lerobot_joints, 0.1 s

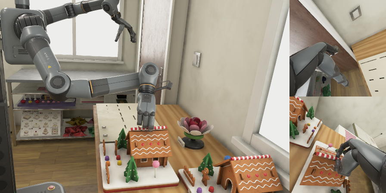R joints 10 42 9 82 3 -111 102, 427 -636 147, 0 0 -100, -52 -86 0, 0, tips 17 34 107, 25 54 109, 6 45 65, -13 42 58. L joints 98 54 -70 88 -104 80 -124, 606 36 428, 0 0 -100, -100 0 0, 96, tips 17 13 122, 29 -106 123, 6 -107 125, -18 -107 121. Torso joints 770. Base. Camera 28 -1312 513, 46 84 -29, 88 -46 8
{"right_j1.pos": 10.1, "right_j2.pos": 42.3, "right_j3.pos": 9.0, "right_j4.pos": 82.1, "right_j5.pos": 3.5, "right_j6.pos": -111.0, "right_j7.pos": 101.9, "right_grip.pos": 0, "right_thumb_x.pos": 17.1, "right_thumb_y.pos": 34.4, "right_thumb_z.pos": 107.2, "right_index_x.pos": 24.6, "right_index_y.pos": 54.2, "right_index_z.pos": 108.5, "right_middle_x.pos": 5.6, "right_middle_y.pos": 44.8, "right_middle_z.pos": 65.0, "right_ring_x.pos": -13.5, "right_ring_y.pos": 42.0, "right_ring_z.pos": 57.8, "left_j1.pos": 98.0, "left_j2.pos": 54.4, "left_j3.pos": -70.3, "left_j4.pos": 88.0, "left_j5.pos": -104.1, "left_j6.pos": 79.6, "left_j7.pos": -123.6, "left_grip.pos": 100, "left_thumb_x.pos": 16.9, "left_thumb_y.pos": 12.6, "left_thumb_z.pos": 122.0, "left_index_x.pos": 29.1, "left_index_y.pos": -106.0, "left_index_z.pos": 123.5, "left_middle_x.pos": 5.6, "left_middle_y.pos": -106.9, "left_middle_z.pos": 124.6, "left_ring_x.pos": -18.0, "left_ring_y.pos": -107.0, "left_ring_z.pos": 121.0, "t1.pos": 769.6, "forward.pos": 0.0, "left.pos": 0.0, "turn_left.pos": 0.0}

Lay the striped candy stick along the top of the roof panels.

{"right_j1.pos": 10.4, "right_j2.pos": 42.1, "right_j3.pos": 8.9, "right_j4.pos": 81.8, "right_j5.pos": 3.3, "right_j6.pos": -111.2, "right_j7.pos": 102.3, "right_grip.pos": 0, "right_thumb_x.pos": 17.9, "right_thumb_y.pos": 37.7, "right_thumb_z.pos": 106.0, "right_index_x.pos": 24.6, "right_index_y.pos": 50.6, "right_index_z.pos": 106.6, "right_middle_x.pos": 5.6, "right_middle_y.pos": 44.8, "right_middle_z.pos": 64.9, "right_ring_x.pos": -13.2, "right_ring_y.pos": 41.3, "right_ring_z.pos": 58.3, "left_j1.pos": 98.0, "left_j2.pos": 54.4, "left_j3.pos": -70.3, "left_j4.pos": 88.0, "left_j5.pos": -104.1, "left_j6.pos": 79.6, "left_j7.pos": -123.7, "left_grip.pos": 100, "left_thumb_x.pos": 16.8, "left_thumb_y.pos": 12.6, "left_thumb_z.pos": 122.0, "left_index_x.pos": 29.1, "left_index_y.pos": -106.0, "left_index_z.pos": 123.5, "left_middle_x.pos": 5.6, "left_middle_y.pos": -106.9, "left_middle_z.pos": 124.6, "left_ring_x.pos": -18.0, "left_ring_y.pos": -107.0, "left_ring_z.pos": 121.0, "t1.pos": 769.6, "forward.pos": 0.0, "left.pos": 0.0, "turn_left.pos": 0.0}
